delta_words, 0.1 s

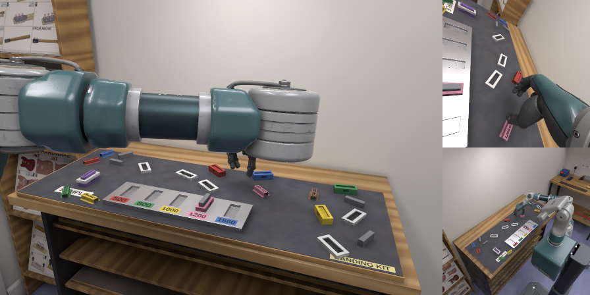R 62 373 822, -1 100 0, -57 0 82, 47, tips 15 16 124, 24 78 125, 7 78 125, -10 40 66, -21 39 60. Base. Camera 456, 0 36 93, 100 -1 0

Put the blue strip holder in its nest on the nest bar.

R right 29 down 1 away 29 cw 9 tipright 1 open 1t500500500i500500500m500500500r500500499l500500499 B500500500
